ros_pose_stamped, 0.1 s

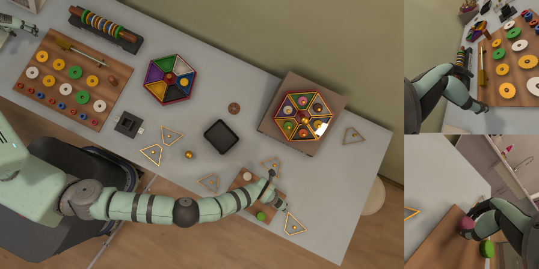R 387 -816 30, 0 0 -100, -18 -98 0, 30, tips 13 18 105, 20 60 105, 5 61 105. L 511 335 148, 0 0 -100, -55 84 0, 68, tips 13 1 104, 20 -79 105, 6 -80 105. Base. Camera 304 -505 1279, 15 5 -99, 46 -89 2
right_pose: {position: {x: 0.3866, y: -0.8162, z: 0.0296}, orientation: {x: -0.996, y: 0.090, z: 0.001, w: 0.002}}
right_gripper: {position: 0.0298}
right_thumb: {thumb_x: 0.0130, thumb_y: 0.0182, thumb_z: 0.1045}
right_index: {index_x: 0.0201, index_y: 0.0598, index_z: 0.1051}
right_middle: {middle_x: 0.0055, middle_y: 0.0614, middle_z: 0.1050}
left_pose: {position: {x: 0.5105, y: 0.3353, z: 0.1482}, orientation: {x: -0.284, y: 0.959, z: 0.000, w: 0.002}}
left_gripper: {position: 0.0675}
left_thumb: {thumb_x: 0.0126, thumb_y: 0.0007, thumb_z: 0.1043}
left_index: {index_x: 0.0202, index_y: -0.0793, index_z: 0.1050}
left_middle: {middle_x: 0.0058, middle_y: -0.0796, middle_z: 0.1049}
base: {forward: 0.0000, left: 0.0000, turn_left: 0.000}

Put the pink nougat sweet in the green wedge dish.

right_pose: {position: {x: 0.3870, y: -0.8164, z: 0.0418}, orientation: {x: -0.996, y: 0.090, z: 0.001, w: 0.002}}
right_gripper: {position: 0.0148}
right_thumb: {thumb_x: 0.0132, thumb_y: 0.0238, thumb_z: 0.1039}
right_index: {index_x: 0.0199, index_y: 0.0576, index_z: 0.1046}
right_middle: {middle_x: 0.0055, middle_y: 0.0594, middle_z: 0.1046}
left_pose: {position: {x: 0.5106, y: 0.3354, z: 0.1481}, orientation: {x: -0.284, y: 0.959, z: 0.000, w: 0.001}}
left_gripper: {position: 0.0679}
left_thumb: {thumb_x: 0.0126, thumb_y: -0.0001, thumb_z: 0.1043}
left_index: {index_x: 0.0202, index_y: -0.0788, index_z: 0.1050}
left_middle: {middle_x: 0.0057, middle_y: -0.0798, middle_z: 0.1049}
base: {forward: 0.0000, left: -0.0001, turn_left: 0.000}
